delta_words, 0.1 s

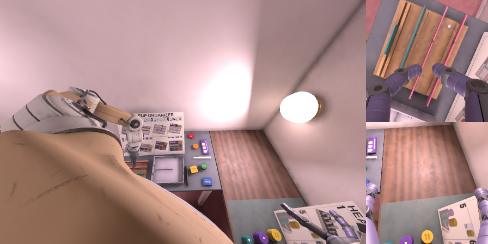R 416 492 50, 10 64 76, 99 0 -13, 126, tips 0 -74 146, 0 74 147. L -301 702 307, -29 95 -14, -44 0 90, 13, tips 0 15 146, 0 -14 146. Base. Head 42 48. Camera 792, 0 74 67, 100 0 0

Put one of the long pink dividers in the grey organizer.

R right 0t500500500i500500500 L left 6 down 8 away 11 tipaway 1 cw 10 tipright 3 open 1t500500500i500500500 B500500500
